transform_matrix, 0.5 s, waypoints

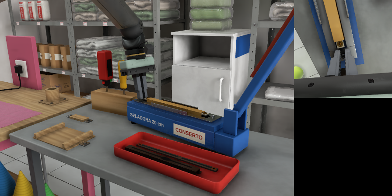R 631 -268 895, -11 -18 -98, -84 54 0, 8. Base. Camera -240 -616 1169, 89 34 -29, 35 -94 -3
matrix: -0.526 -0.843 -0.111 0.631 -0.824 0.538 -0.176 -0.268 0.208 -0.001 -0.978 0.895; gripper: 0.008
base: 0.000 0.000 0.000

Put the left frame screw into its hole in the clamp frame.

matrix: -0.527 -0.843 -0.111 0.630 -0.824 0.539 -0.176 -0.269 0.209 -0.001 -0.978 0.895; gripper: 0.022
